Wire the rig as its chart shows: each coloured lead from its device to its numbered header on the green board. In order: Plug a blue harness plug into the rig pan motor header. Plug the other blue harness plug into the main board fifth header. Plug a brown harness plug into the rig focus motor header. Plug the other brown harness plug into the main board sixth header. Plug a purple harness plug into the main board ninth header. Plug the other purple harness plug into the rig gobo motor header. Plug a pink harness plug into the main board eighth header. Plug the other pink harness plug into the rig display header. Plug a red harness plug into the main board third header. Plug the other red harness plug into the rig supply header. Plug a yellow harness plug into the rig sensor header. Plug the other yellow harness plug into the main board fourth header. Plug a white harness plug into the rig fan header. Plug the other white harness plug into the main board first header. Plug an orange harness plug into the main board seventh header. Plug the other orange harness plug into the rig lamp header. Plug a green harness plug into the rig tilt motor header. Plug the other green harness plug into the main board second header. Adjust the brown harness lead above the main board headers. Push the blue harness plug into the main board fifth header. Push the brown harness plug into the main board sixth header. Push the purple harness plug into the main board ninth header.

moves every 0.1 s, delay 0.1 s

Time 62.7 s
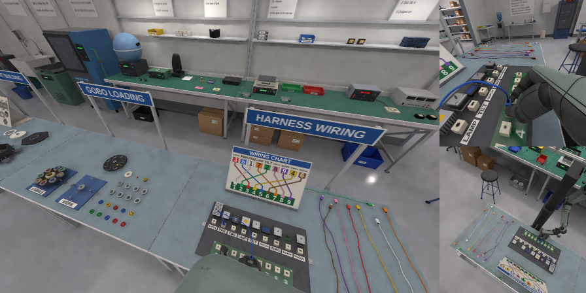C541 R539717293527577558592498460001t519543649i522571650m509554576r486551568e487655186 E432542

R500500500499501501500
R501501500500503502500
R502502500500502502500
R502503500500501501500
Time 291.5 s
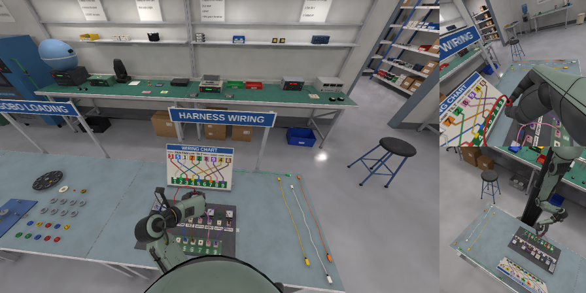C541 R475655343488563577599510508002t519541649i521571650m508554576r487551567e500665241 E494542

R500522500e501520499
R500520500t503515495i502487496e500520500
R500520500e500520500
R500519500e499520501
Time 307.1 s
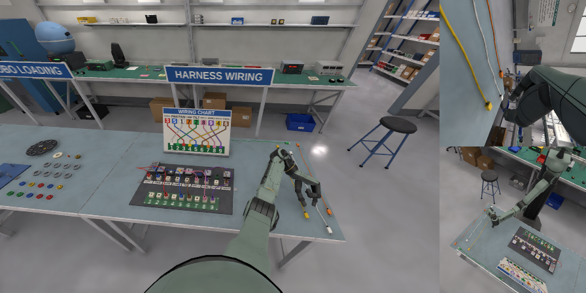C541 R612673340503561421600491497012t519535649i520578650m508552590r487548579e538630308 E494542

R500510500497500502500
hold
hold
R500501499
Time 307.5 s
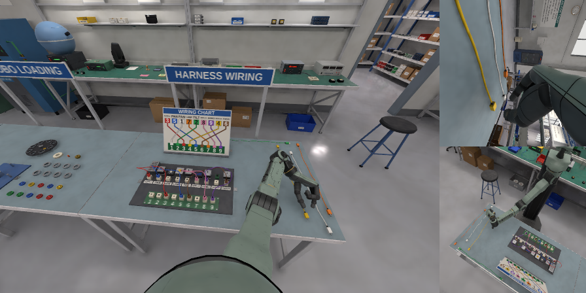C541 R612676340502558418600493497012t519535649i520578650m508552590r487548579e540626311 E494542

R500507493502499499500
R499514487503498499500
R499519485503498500500
R500520488502499500500
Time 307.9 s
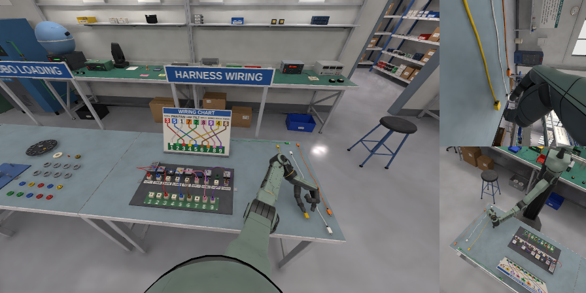C541 R612680337504561421600493499012t519535649i520578650m508552590r487548579e538632306 E494542

R500518494
R500514499
R500507501
R499502500501499500500
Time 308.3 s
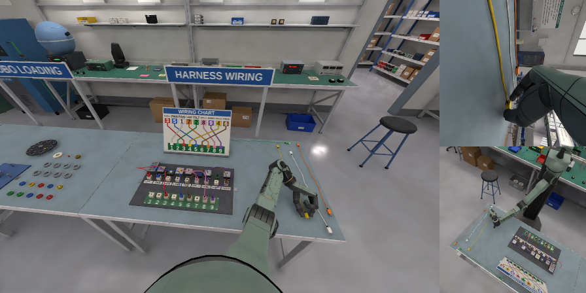C541 R612687334504561421600493499011t518535649i520578650m508552590r487548579e537635303 E494542

hold
hold
Rt502501500i501497500
Rt502504500i501494500
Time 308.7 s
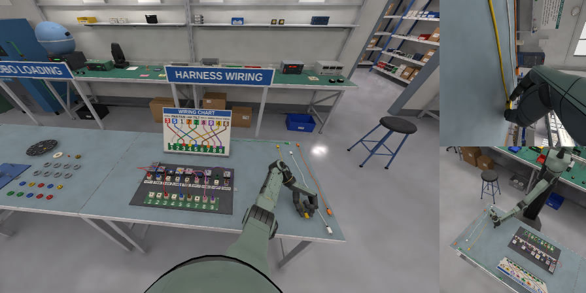C541 R612687335504562422600493500011t518535648i520578650m508552590r487548579e537636303 E494542

Rt502504500
Rt501505500i500494500
Rt501505500i500494500
Rt502505500i501494500
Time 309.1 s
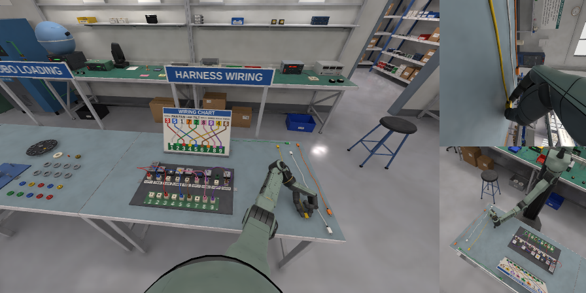C541 R612687334504562422600493500005t518538649i521571651m508552590r487548579e537636303 E494542

Rt502504499i501496498
Rt503510497i502491496m500500497r500500498
Rt503515495i502485494m500499496r500500496
Rt503516495
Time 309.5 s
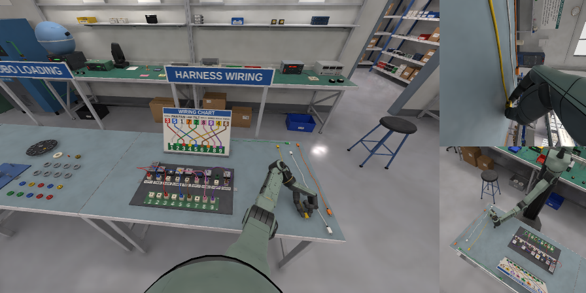C541 R612687334504562422600493500003t518539649i522569650m508553588r487548578e537636303 E494542

Ri503485495m500500496r500500496
R500500500m500500496r500500497
Rm500500496r500500497
Rm500500496r500501497
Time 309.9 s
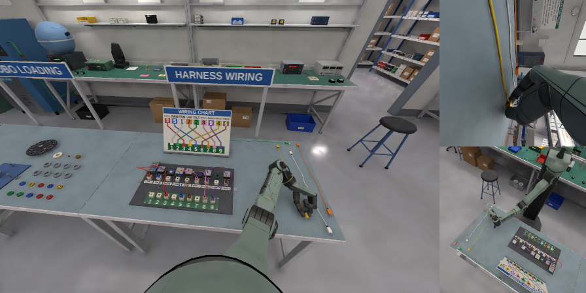C541 R612687334505562422600493500002t518540648i522569650m508552583r487549573e537636303 E494542

hold
Rm500500496r500501497
hold
Rm500501497r500501498
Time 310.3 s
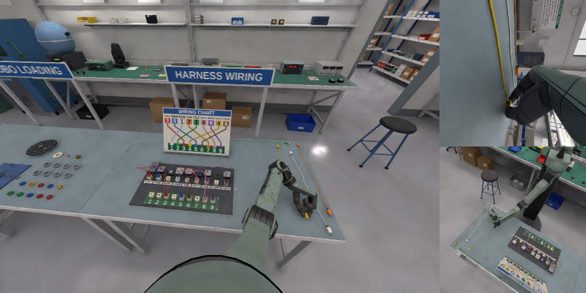C541 R612687334505562422600493500002t518540648i522569650m508552578r487550570e537636303 E494542

hold
Rm500502499r500502498
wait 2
R500491501501500499500
R499481501503500498500
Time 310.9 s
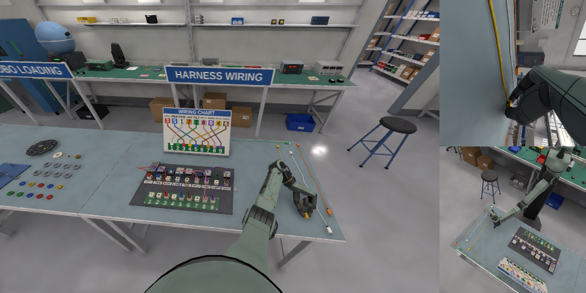C541 R612687334505562422600492500003t518540648i523569650m508554576r487552567e537636303 E494542

R496478501507500496500t503510497i500489496
R492480501511499494500t504512497i501487496
R487481502514499493500t504514496i502485495
R484481503516499493500t503515496
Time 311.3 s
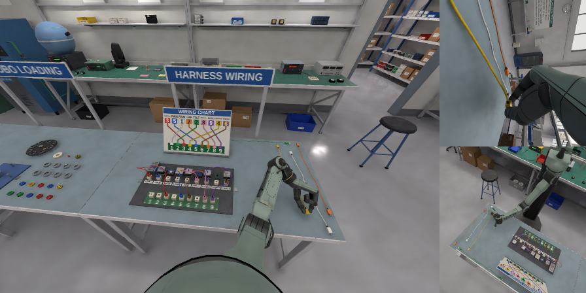C541 R609678335510571431599485499003t519539648i522569650m508554576r487552567e533642298 E494542

R483480504516499492500
R479478504518498492500
R475476505519497492500
R470475507521497493500
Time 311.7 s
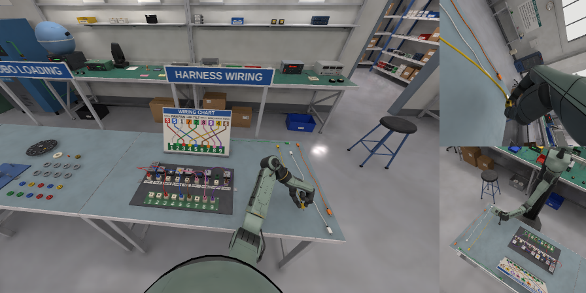C541 R601669338521586453597474497003t519540649i522569650m508554576r487552567e525650289 E494542

R465473509523497493500
R460473511525496494500
R453477514525494496500
R447482516524493498500
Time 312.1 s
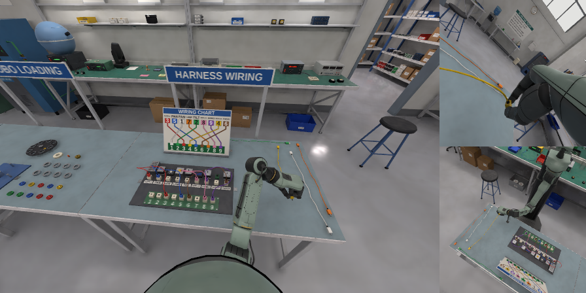C541 R585658344533594488594466492003t519540649i522569650m508554576r487552567e516657280 E494542

R444490518522493501500
R443497519520493503500
R443501520518493505500
R443501521517492506500
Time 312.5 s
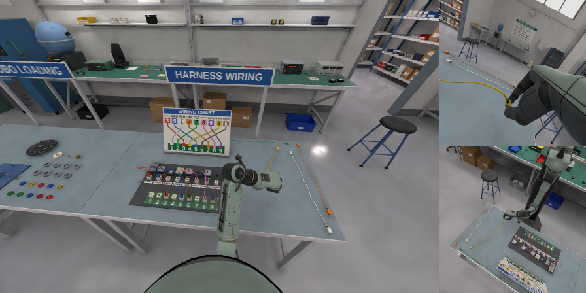C541 R561654354531592523595470492003t519540649i522569650m508554576r487552567e506661271 E494542

R443501521516493508500
R444503521514493509500
R444504521513493509500
R444506522511494510500
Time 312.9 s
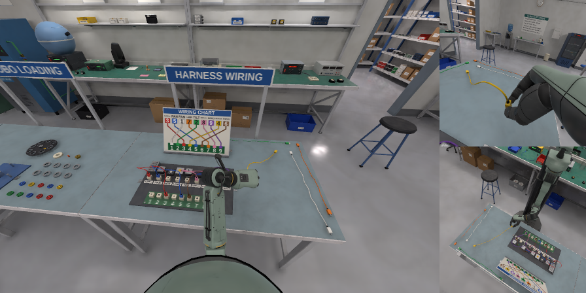C541 R536654364518587546598481496003t519540649i522569650m508554576r487552567e500663266 E494542

R444509522510495511500
R445512522509495511500
R452520519506496510500
R462528515504497508500
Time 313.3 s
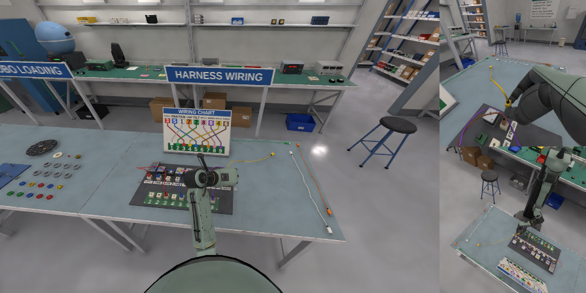C541 R511658374503581559600496501003t519540649i522569650m508554576r487552567e496663265 E494542

R478529509503498505500
R492525503
R499515500
Rt502513496i502487495
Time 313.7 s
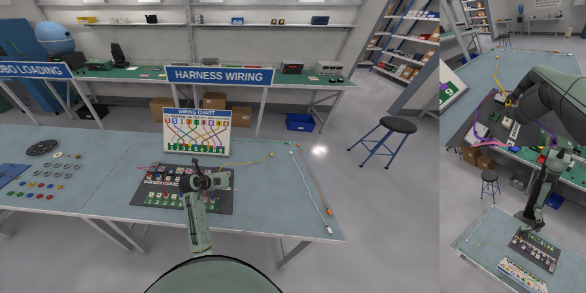C541 R503670377497579561600501503003t519540649i522569650m508554576r487552567e495663263 E494542

Rt501511497i501489496
Rt501507498i500494498
Rr500500501
Ri501493498
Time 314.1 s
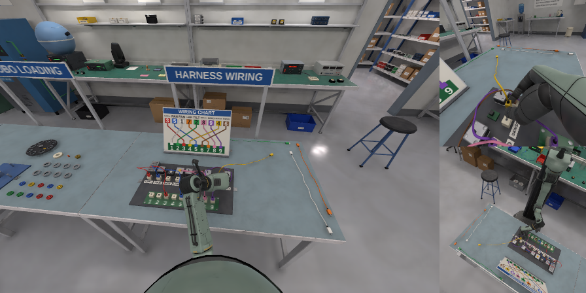C541 R503670377497579561600502503004t519539648i521570650m508554576r487552567e495663262 E494542

hold
hold
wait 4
R495505501501498499500
R491511502502497497500
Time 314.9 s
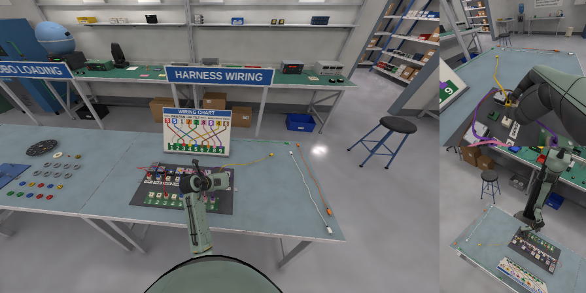C541 R503670377496579562600502504004t519539648i521570650m508554576r487552568e495663262 E494542

R490513502502497497500
R492512502502497497500
R496510501
R500506500
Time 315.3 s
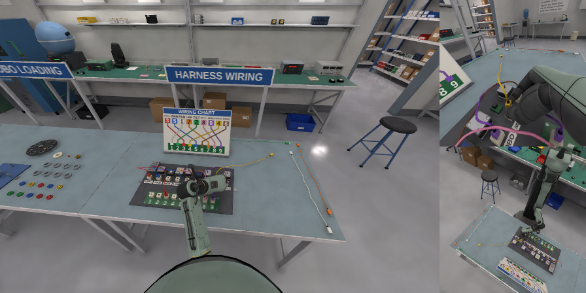C541 R499676378497577563600497508004t519539648i521570650m508554576r487552568e495664259 E494542

R502504501500499500500
R502505501
R501504501
R501503500
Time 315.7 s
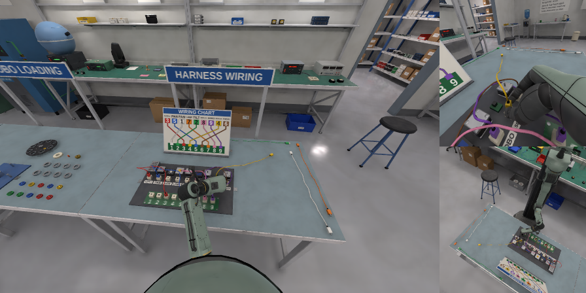C541 R500678379497577564600497509004t519539648i521570650m508554576r487552568e495664258 E494542

R501504500
R500505500i501491497m500499501r500499500
Rt501509498i502490497
Rt501511497i502488496
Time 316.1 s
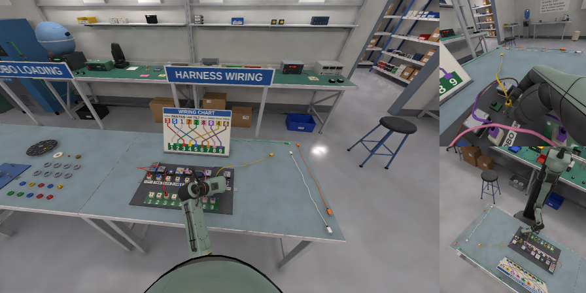C541 R500679379497577564600497509003t519539648i521569650m508554576r487551568e496664258 E494542

Rt501512497i502487496m500501499
Rt501514496i502486495r500501500
R500503501t502518494i503482493
R500504501t502522492i504478491
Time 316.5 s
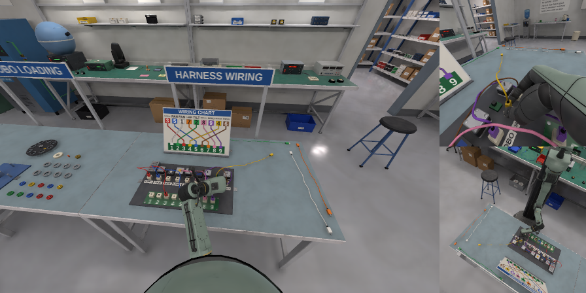C541 R500679379497577564600497509003t519539648i522569650m508554576r487552568e496664258 E494542

R500506501t502523492i504478491
R500508501
R500509501
R500510501
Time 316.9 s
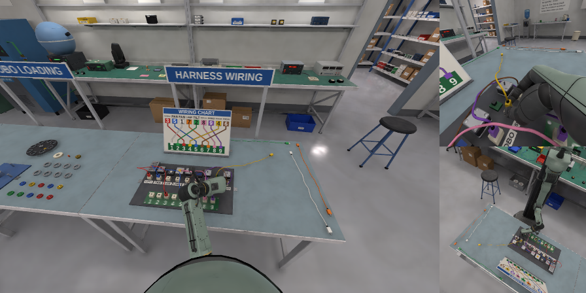C541 R500679379497577564600497509002t520540648i522569650m508554576r487552568e496664258 E494542

R500511501
R500512501
R500509502
R500506502
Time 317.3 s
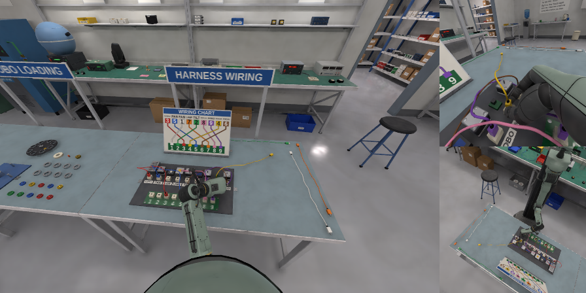C541 R500681379497577564600497509002t520540648i522569650m508554576r487552568e496665258 E494542

R500504502
R500503501
R500501501
hold
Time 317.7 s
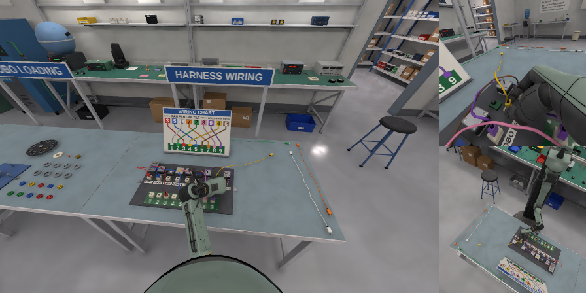C541 R500680379497577564600497509003t520540648i522569650m508554576r487552568e496664257 E494542

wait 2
Rt502516495i502485494m500500502r500499502
Rt501504499i500498498m500498508r500497507
Rt500496500i498508500m499499508r500499508
Rt500495500i498509500m499499510r500499507
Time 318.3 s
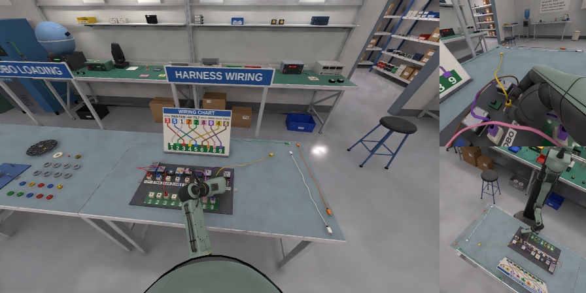C541 R500680379497577564600497509003t519540648i522570650m509554579r487550571e496664257 E494542

Rt500494501i498508501r500499506
Rt500497501i499503501m500499504
Rt500499500m500500502
Ri500499500
